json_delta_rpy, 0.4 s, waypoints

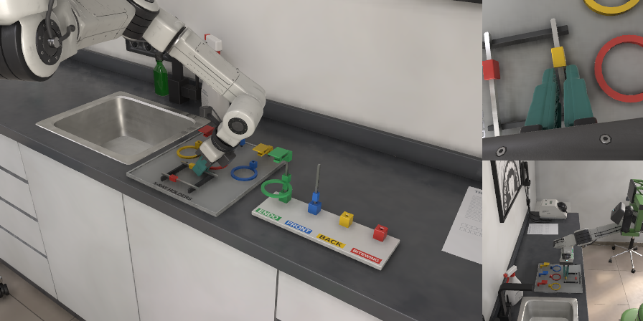R 762 66 26, -4 59 -81, 100 7 0, 11. Base. Camera 27 -685 647, 67 56 -50, 65 -76 1

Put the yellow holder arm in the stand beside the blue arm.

{"arm": {"position": {"x": -24.1, "y": -71.1, "z": 95.3}, "rotation": {"roll": -14.0, "pitch": -12.3, "yaw": 15.2}, "grip": 0.00}, "base": {"forward": 0.1, "left": 0.2, "turn_left": 0.0}}
